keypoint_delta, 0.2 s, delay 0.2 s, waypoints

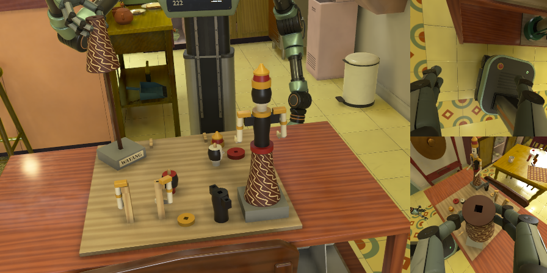R -314 307 1258, 63 65 -42, -55 -1 -84, 44, tips 0 -31 145, 12 30 147, -12 32 146. L 295 992 1676, -16 95 -27, -98 -19 -7, 126, tips 0 75 145, 12 -74 147, -12 -74 147. Base. Camera 1571, -3 46 89, 100 6 0

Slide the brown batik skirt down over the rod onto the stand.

R500520518492501488509501513t500533486i500473491m500473492 L500500500500500500500500500 B500500500
